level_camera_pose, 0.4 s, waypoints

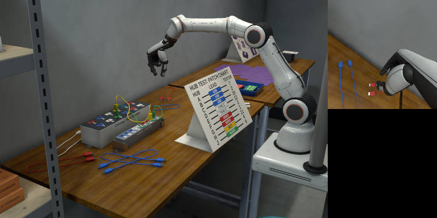R -24 506 1876, 9 99 7, -83 3 56, 11, tips 21 44 176, 22 90 178, 9 62 105, -14 57 94, -30 55 84. Base. Camera 1560, 0 36 93, 100 -1 0
R494627719509599507417503556011t500500500i500500500m500500500r500500500l500500500 B500500500

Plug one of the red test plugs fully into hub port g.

R497648740505600499409505541010i499500500m500501500r500500499
